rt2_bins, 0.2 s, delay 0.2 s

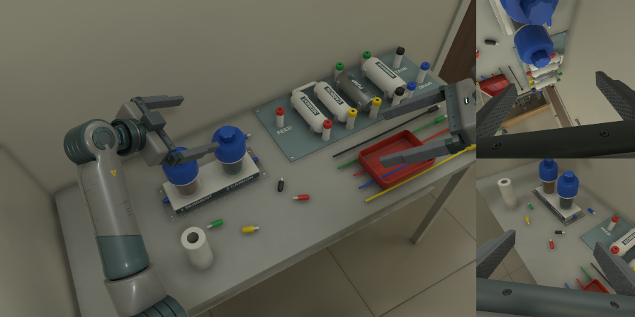R 523 -75 272, 45 67 -60, 79 -61 -10, 128. L 744 272 268, 37 -74 -57, 92 23 31, 128. Base. Camera 167 351 893, 57 -16 -80, -39 -92 -9

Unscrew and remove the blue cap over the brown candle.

0 140 161 125 120 132 127 0 129 135 122 153 135 117 0 128 128 128
